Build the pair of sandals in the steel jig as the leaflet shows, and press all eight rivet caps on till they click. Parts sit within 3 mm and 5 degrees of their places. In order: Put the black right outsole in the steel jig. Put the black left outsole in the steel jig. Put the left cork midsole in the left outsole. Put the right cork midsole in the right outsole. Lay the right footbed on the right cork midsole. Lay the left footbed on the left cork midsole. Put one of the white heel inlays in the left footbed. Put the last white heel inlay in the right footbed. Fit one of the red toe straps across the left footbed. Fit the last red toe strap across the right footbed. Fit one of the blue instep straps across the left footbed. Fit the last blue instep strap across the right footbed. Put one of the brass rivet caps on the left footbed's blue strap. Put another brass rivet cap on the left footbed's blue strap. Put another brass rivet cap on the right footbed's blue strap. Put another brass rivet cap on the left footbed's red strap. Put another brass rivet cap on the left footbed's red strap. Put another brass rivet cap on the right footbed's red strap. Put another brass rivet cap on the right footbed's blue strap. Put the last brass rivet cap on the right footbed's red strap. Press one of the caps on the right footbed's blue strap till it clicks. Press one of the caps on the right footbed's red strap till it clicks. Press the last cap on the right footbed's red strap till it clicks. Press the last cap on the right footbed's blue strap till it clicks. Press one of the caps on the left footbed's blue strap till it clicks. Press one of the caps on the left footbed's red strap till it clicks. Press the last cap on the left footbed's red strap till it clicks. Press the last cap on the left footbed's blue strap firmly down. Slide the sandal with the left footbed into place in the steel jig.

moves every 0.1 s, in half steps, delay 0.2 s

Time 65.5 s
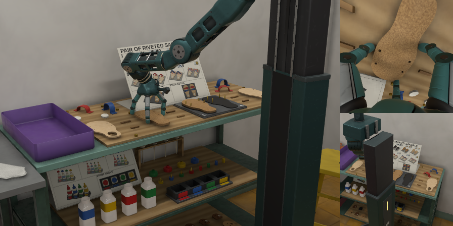C518 R474647694500600500412500453126t500436653i555532652m425543651e511570650

hold
Rt500498500i497498500m505497501
Rt500504500i495497500m510494501
Rt500507500m512493501
Rt500506500i495497500m511494500
Rt500495500m503498501
Rt500501501i488493500m508495503
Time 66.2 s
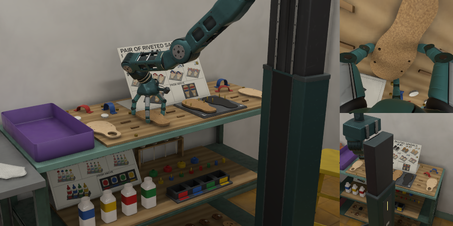C518 R474647694500600500412500453115t500438653i552530652m434538652e511570650

Rt500510501i483490499m514492504
Rt500515500i485491499m515491503
Rt500516500i488492499m511493502
Ri489491499m510493502
Rt500513501i489491499m510492502
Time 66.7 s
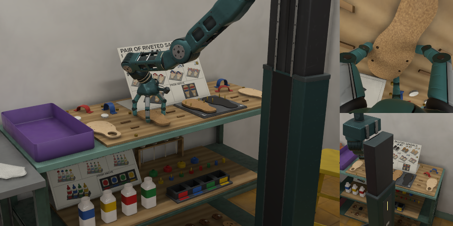C518 R474647694500600500412500453110t500434653i547527652m439535654e511570650

Ri489490499m509491502
Rt500515501i490489499m509491502
Rt500516500i490489499m508490501
Rt500515500i491488499m508490501
Ri491488499m508489501
Rt500514501i491487499m507489502
Ri492487499m507489502
Ri492487499m506489502
Rt500516500i492486499m506488501
R500496500i493486499m505488501
R501478502t500515500i493486499m505488501
R507456506t500513500i493486499m505488501
R527440517i493486499m504488501
R552436531500498500500t500515500i493486499m504487501
